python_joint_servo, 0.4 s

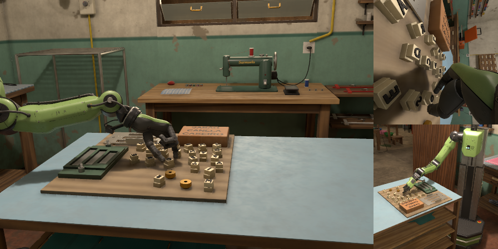R joints 18 27 79 -47 -28, 610 -457 43, 20 -69 -70, 96 27 0, 15, tips 15 25 124, 15 68 125, 6 44 75, -10 40 66. Torso joints 733. Base. Camera 346 -1379 407, 32 91 -27, 94 -34 -3
arm.servo_j([0.316, 0.468, 1.373, -0.820, -0.497])
arm.gripper.move(0.015)
arm.move_thumb(0.015, 0.025, 0.124)
arm.move_index(0.015, 0.068, 0.125)
arm.move_middle(0.006, 0.044, 0.075)
arm.move_ring(-0.010, 0.040, 0.066)
torso.move(0.733)
base.move(0.000, 0.000, 0.000)

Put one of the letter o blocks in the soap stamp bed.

arm.servo_j([0.310, 0.464, 1.356, -0.789, -0.509])
arm.gripper.move(0.014)
arm.move_thumb(0.015, 0.028, 0.124)
arm.move_index(0.015, 0.065, 0.125)
